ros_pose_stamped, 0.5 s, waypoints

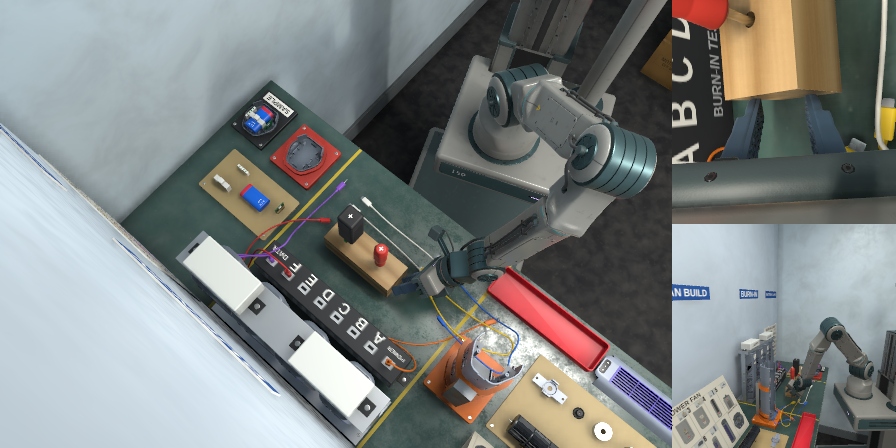R 471 -98 43, 30 -63 -71, -77 28 -57, 35. Camera 804 -53 1351, -30 -17 -94, -37 93 -5
pose: {position: {x: 0.4707, y: -0.0975, z: 0.0428}, orientation: {x: 0.465, y: -0.800, z: 0.377, w: 0.031}}
gripper: {position: 0.0350}

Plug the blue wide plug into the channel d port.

pose: {position: {x: 0.4541, y: -0.1436, z: 0.0425}, orientation: {x: 0.465, y: -0.800, z: 0.378, w: 0.031}}
